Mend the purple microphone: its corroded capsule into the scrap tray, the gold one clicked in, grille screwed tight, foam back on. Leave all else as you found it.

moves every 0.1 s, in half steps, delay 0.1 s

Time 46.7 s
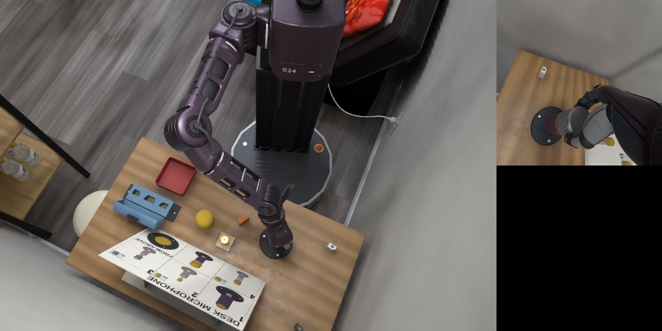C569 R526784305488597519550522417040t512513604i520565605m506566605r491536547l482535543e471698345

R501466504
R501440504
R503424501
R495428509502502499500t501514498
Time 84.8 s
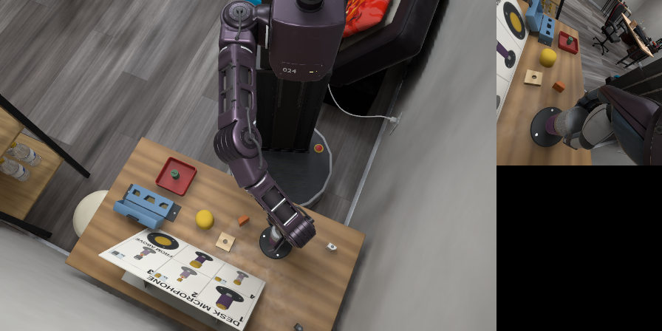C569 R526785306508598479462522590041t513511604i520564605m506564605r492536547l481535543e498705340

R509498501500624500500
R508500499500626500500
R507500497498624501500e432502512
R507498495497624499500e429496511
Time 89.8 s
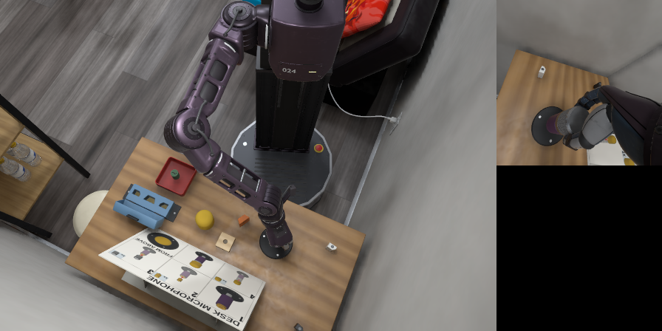C569 R526785305489597520546522414044t513510605i520566606m505566606r492534555l482533550e470701346

R498500501500582500500t501518497i499491499m500491498r500500497
R498500501500602500500t502518497i499489499m500489498l501500498
R496500501501612502500i499489498r500500498e536512488
R497500503501616502500r500500498l501500498
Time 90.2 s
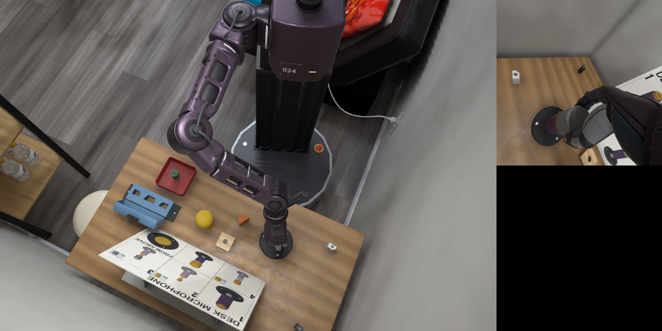C569 R526785305501597522498522403040t513513605i520566606m506566605r492534553l482533548e472704345

R498500505501616502500r500500498l500500498e556490484
R498500505500616500500t500517497i498492499m499491498r500500498e564480483
R498500507500614500500t500519497i498490499r500500498l500500498e567476485
R498498507500616500500i498491499r500500498e561486487
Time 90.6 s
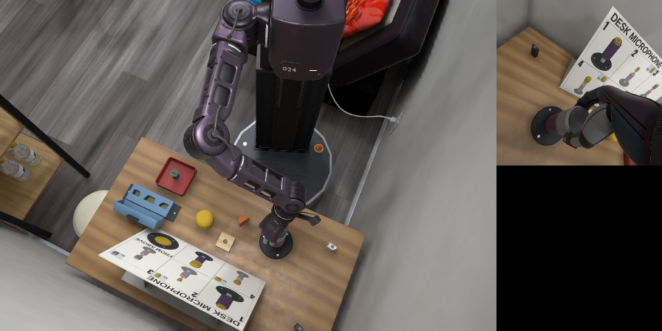C569 R525785305517597515428523434040t513512605i521565605m505565605r492534551l482533545e483703342

R498500507501616502500l500501498e561490491
R500498506501616502500t500519496r500501498
R501498508500614500500e532516498
R501500508499614498500e527514498
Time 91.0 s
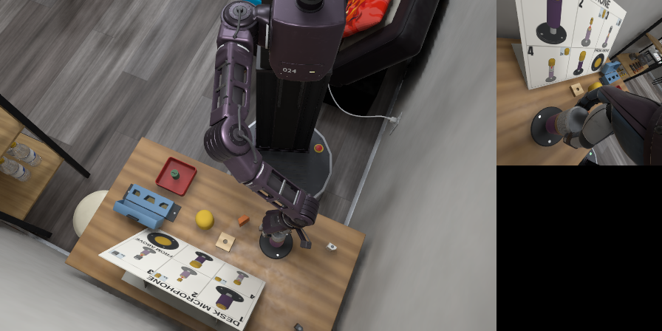C569 R525785305522598498403522508040t512512605i520564605m505565605r492534548l482534543e494701340

R503500507500614500500e528506500
R505498507500616500500r499501499l500501500e519510499
R505498507500614500500e501510502
R506498504499614498500
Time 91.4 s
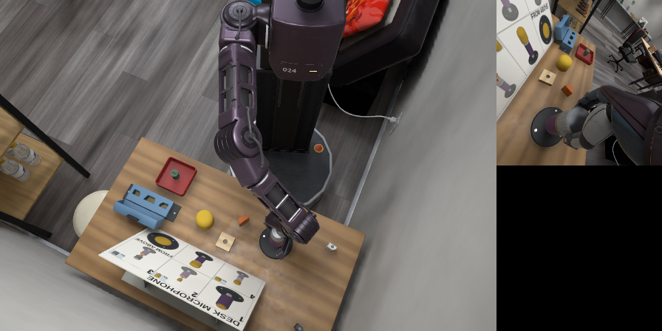C569 R525785306514598483439522576040t512511604i520564605m505564605r492535547l482534543e499704340

R506498504499614498500
R506498504499616498500
R505498502500616500500t501518497i499493498m500493498r500501500
R507498502498614501500t502520497i499492499m500492498
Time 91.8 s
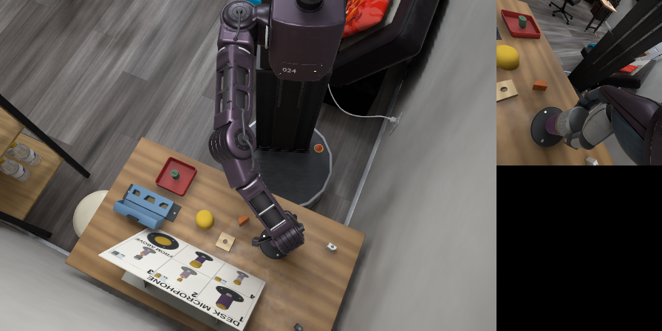C569 R526785306497598478512522597040t512511604i520564605m505564605r491535547l482535543e495706340

R506498500498614501500e432500512
R504498499498616501500
R504498499499608498500
R504498499499568498500
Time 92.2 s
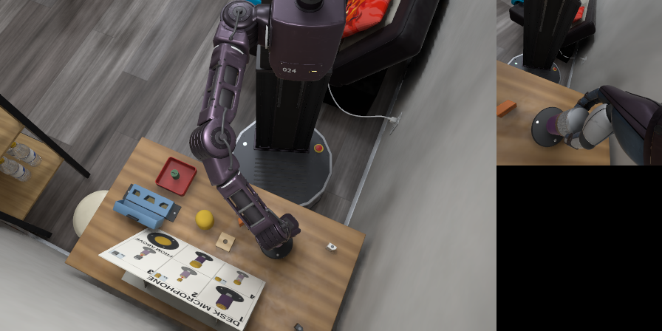C569 R526785306482597487579522557040t511512604i520564606m505565605r491536547l482535543e483705342

R503498501498530501500
hold
Rt503516497i499492498m500492498
hold
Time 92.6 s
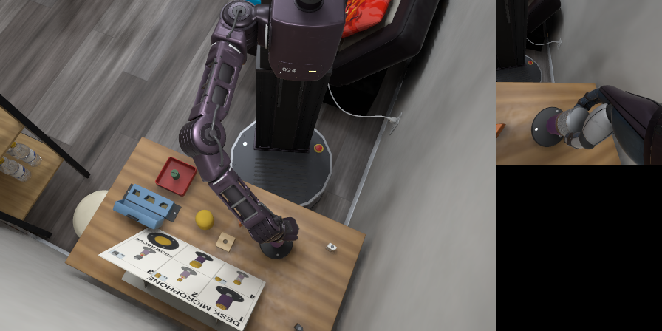C569 R526785306479598493593522530040t511512604i520565606m505565605r491536547l482535543e479703343

Rt501508499i500496499m500496499
R503500501500498500500t499500500i500500501m500499500
R501500502500496500500t499498500i500502500m500502500
R501500504498494501500t500496500i500504500m500504500
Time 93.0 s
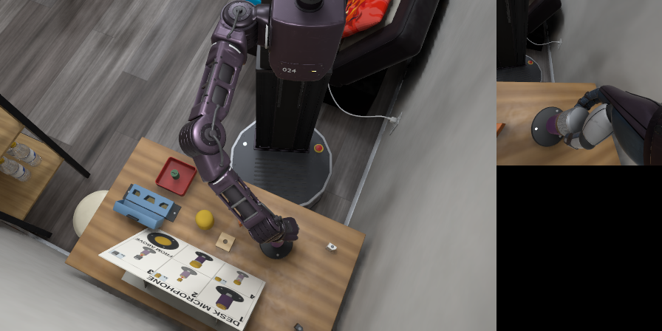C569 R526785306479598493593522531042t512511604i520565605m505566605r491536547l482535543e479703343

R501500504498478501500t500496500i500506500m500506500r500500501l500500501
R501500504500456500500i500505500r500499504l500499503
R501500504500428500500t501499500r500499503l500499502
R500500504501402502500m501500500r500499505l501498504
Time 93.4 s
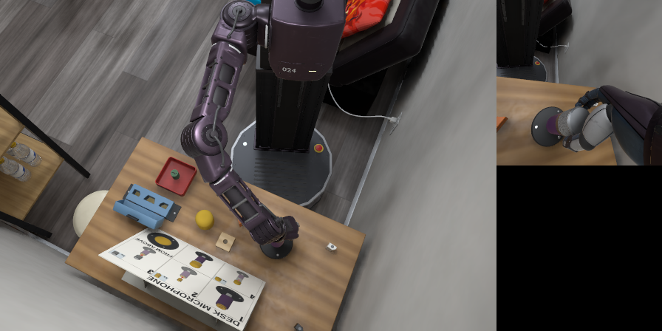C569 R526785306481598489587522545051t512507604i520571606m505571605r491536548l482535544e480705342

R500498504499386503500i500499500r500500503l500500503
R500498504500380500500i500499500r500501503
R497498503500378500500r500500502l500500501
R497500503500378500500l500500501e554484494
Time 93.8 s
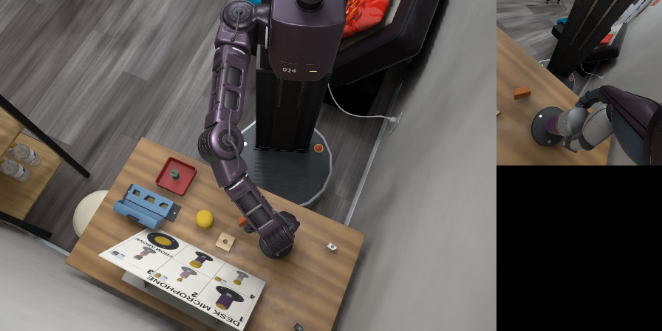C569 R526785306493597479533522592052t512507604i520571605m506571605r492535553l482534548e490708341

R496500501499380503500
R497498499499382503500r500499501e532470498
R497498499500380500500
R499498498500380500500
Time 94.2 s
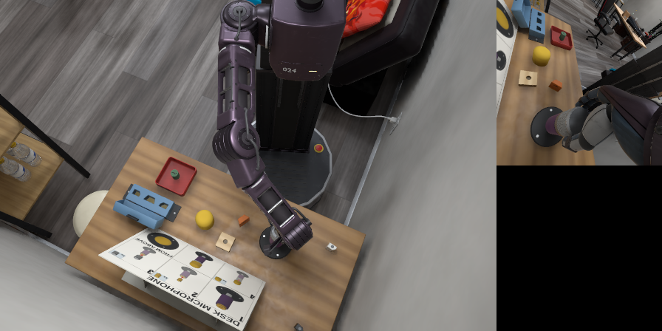C569 R525786306511597481453522585052t512507604i520571605m506571605r492534554l481534549e498705340

R499498498498380501500
R499498498498380501500
R500498496500380500500
R501500497500382500500e464486501
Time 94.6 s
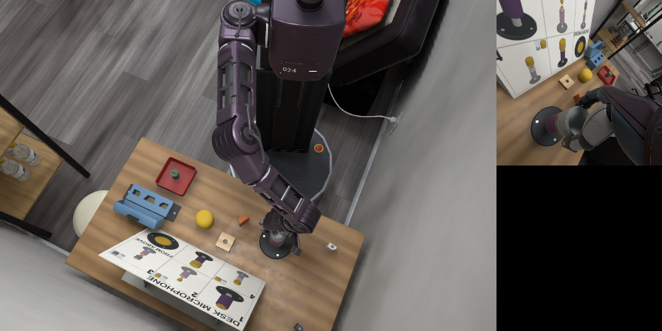C569 R525785306522597495405523520052t512507604i520571605m506571605r492534555l481534549e498699340

R504500499500382500500e446500504
R504498499500382500500e432512507
R504498499500380500500
R506498498499382498500e438504511
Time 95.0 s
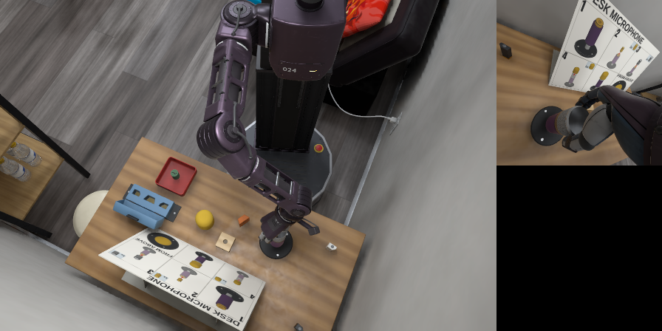C569 R525785305518597514421523443052t512507604i520571605m506571605r492534555l481534549e488698341

R506498500499382498500
R507500502500380500500
R505498502500380500500
R505498502500380500500e456510513
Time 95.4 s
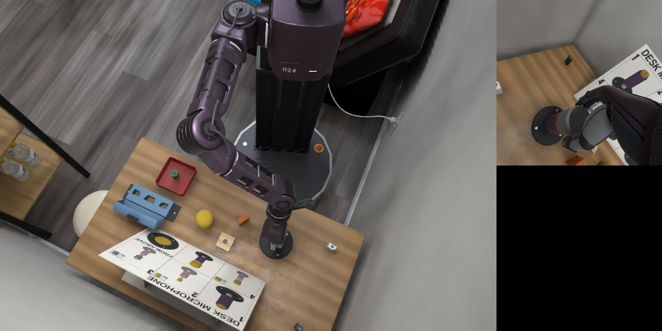C569 R526785305502597523490523403051t512507604i520571605m506571605r492534555l481534549e478697343

R504498500499406498500
R503500501499450498500
hold
hold
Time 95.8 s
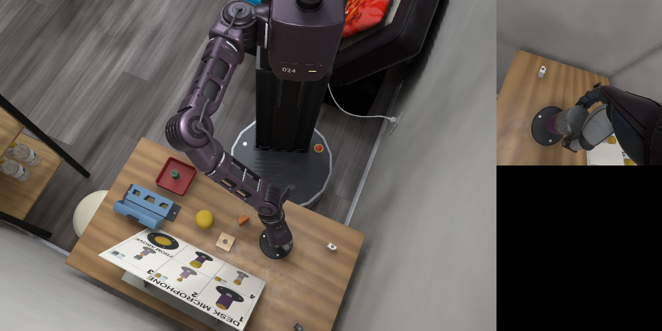C569 R526785305488597519550522416051t512507604i520571605m506571605r492534555l481534549e472698345

hold
Rt500505500i500495500m500495500l501499501
R501500502500502500500
Rt500505500i500495500m500495500
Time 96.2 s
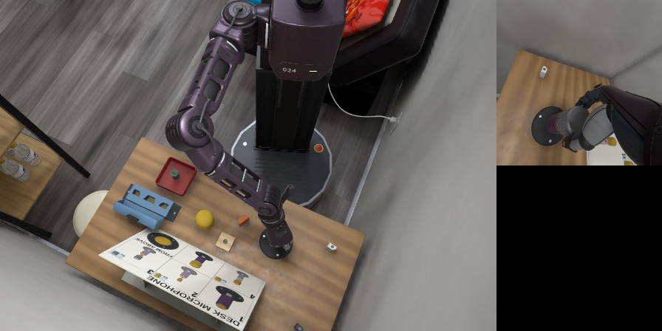C569 R526785305488597519550523416050t512508604i520570605m506570605r492534555l482534549e472698345

R503498501500504500500t500504500i500500499
R501498502500514500500t500501500i500499500m500499500
R501498502500528500500t501508500i499496500m500496499r500500499l500500499
R501500502500556500500t501515498i499492499m499493498r500500497l500500498
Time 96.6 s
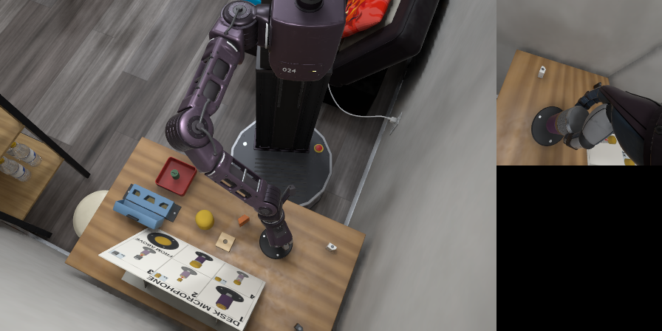C569 R526785305490597520547523414044t512511605i520567605m506567606r492534555l482533550e472698345

R501500502501582502500t502518497i499490499m499491498e495540504
R498498501499602503500l501500498
R496498501498612501500t503518497i499490499m500490498r500500498l501501498e529526491
R499500503498616501500r500500498
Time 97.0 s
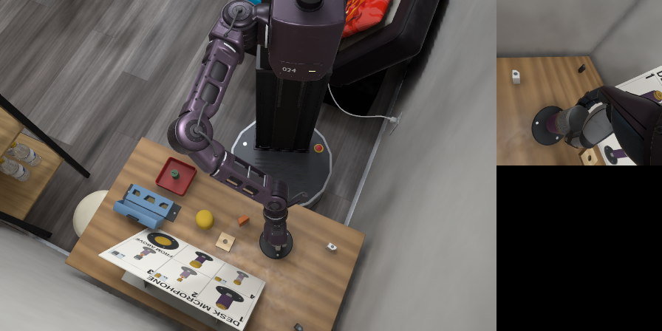C569 R525785305501597523498523403040t512513605i520566605m505566605r492534553l482533548e472704345

R499500503500616500500r500500498l500500498e555494483
R497500503503616501500t502519496r500500498l500500498e564480483
R498498505503614501500e569476484
R500500506501616502500m500492498r500500498l500500498e567480489
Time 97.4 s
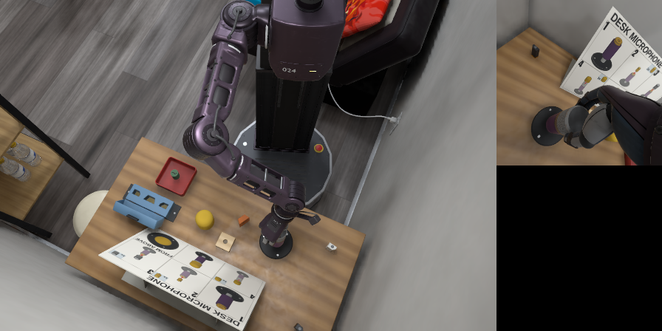C569 R525785305517597515428523434040t512512605i520565605m505565605r492534550l482533545e482704342

R500498504500614500500e558492490
R500498504500614500500
R500498506500616500500e532516498
R502498506500616500500r500501499l500501499e530506501
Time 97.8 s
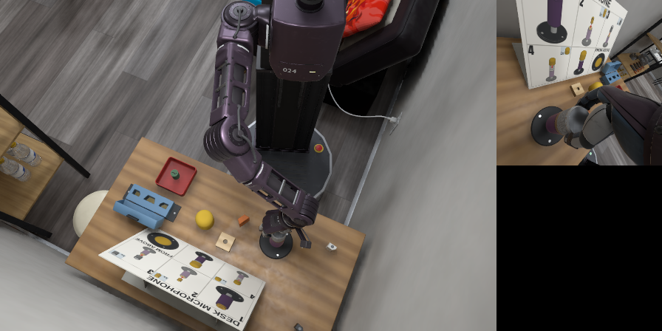C569 R525785306522597498403523507040t512512604i520565605m505565605r492534548l482533544e494702340

R502500506500616500500e528506500
R502498506500616500500e515508500
R502498506500614500500
R503500503500614500500r500501499l500501500
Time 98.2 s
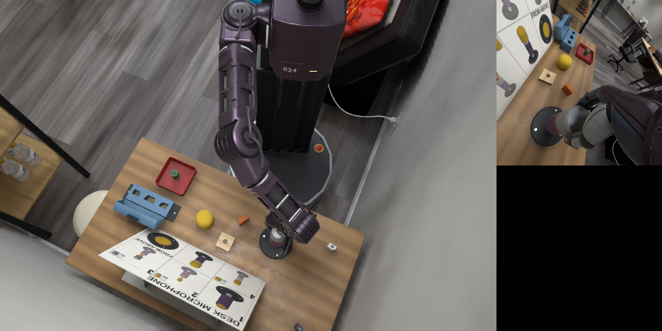C569 R526785306514598483438522576040t512512604i520565605m505564605r492534548l482534543e499704340

R503500503499616498500
R503498503499614498500
R503498503499616498500e455494500
R503500503500616500500
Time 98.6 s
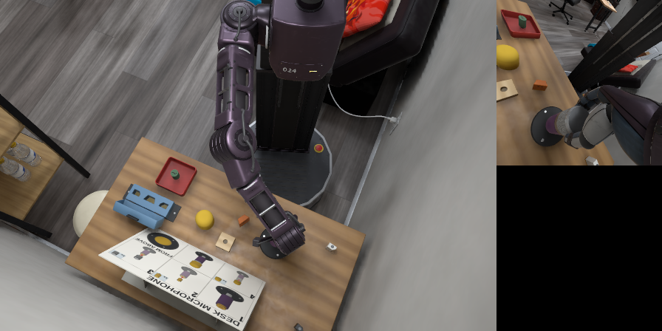C569 R526785306497598478512522597040t511512604i520565605m505565605r492535547l482535543e495707340

R503500501498614501500e433502509
R503498501498616501500t505519496r499501500
R502498499497610499500
R503498501499570498500
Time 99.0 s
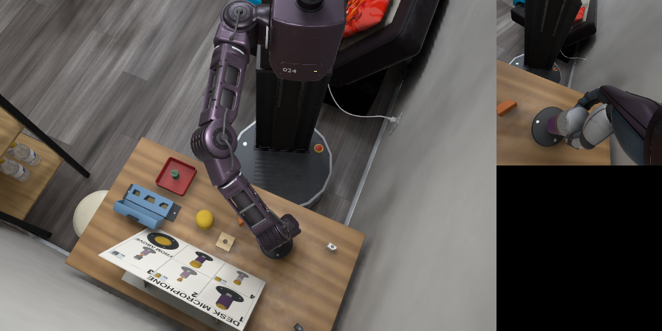C569 R526786306481597487578523558040t510512604i520565605m505565605r492535547l482535543e483706342

R501498504499530498500
hold
hold
R501498504500500500500
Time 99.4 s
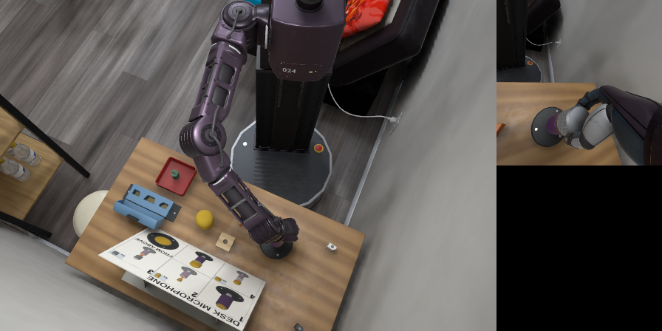C569 R526786305479598494593522530040t511512604i520565605m505565605r491536547l481535543e479703343

hold
hold
hold
R501500504496498501500t504516498i499492499m500493499
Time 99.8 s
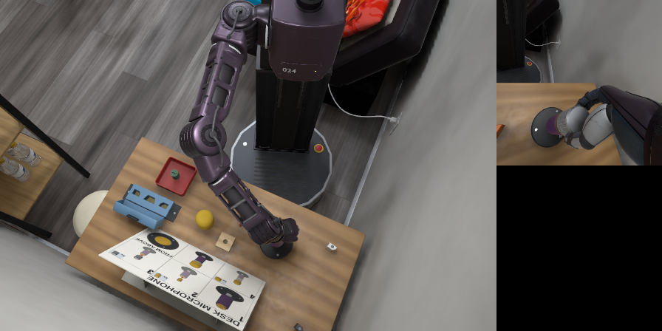C569 R526785305479598495593521530040t511513604i520565605m505565605r491536547l481535543e479704343

R502500506496496501500t502507500i500497500m500497500
R502500506498492501500t500499500i500501500m500501500
R501500504498486501500t500498500i500503500m500503500
R500500504498464501500t500496500i500505500m500505500
